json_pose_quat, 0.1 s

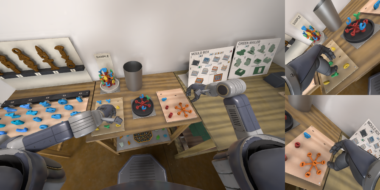R 452 -327 113, 0 0 -100, 99 13 0, 33, tips 14 23 125, 24 70 126, 7 71 125, -10 40 66, -22 39 60. L 348 155 91, 0 -1 -100, -100 7 0, 26, tips 15 -26 124, 24 -67 125, 6 -67 126, -10 -41 66, -21 -39 59. Base. Head -3 52. Camera 108 -4 594, 62 -3 -79, -5 -100 0
{"right": {"position": [0.452, -0.327, 0.113], "rotation": [0.001, -0.658, -0.753, -0.002], "gripper": 0.033, "thumb": [0.014, 0.023, 0.125], "index": [0.024, 0.070, 0.126], "middle": [0.007, 0.071, 0.125], "ring": [-0.010, 0.040, 0.066], "little": [-0.022, 0.039, 0.060]}, "left": {"position": [0.348, 0.155, 0.091], "rotation": [0.002, 0.682, -0.731, 0.005], "gripper": 0.026, "thumb": [0.015, -0.026, 0.124], "index": [0.024, -0.067, 0.125], "middle": [0.006, -0.067, 0.126], "ring": [-0.010, -0.041, 0.066], "little": [-0.021, -0.039, 0.059]}, "base": [0.000, 0.000, 0.000], "head": [-0.052, 0.901]}

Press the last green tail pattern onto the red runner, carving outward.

{"right": {"gripper": 0.032, "thumb": [0.015, 0.023, 0.125], "index": [0.024, 0.071, 0.126], "middle": [0.006, 0.071, 0.125]}, "left": {"position": [0.325, 0.190, 0.075], "rotation": [0.002, 0.740, -0.672, -0.002], "middle": [0.006, -0.067, 0.125]}}
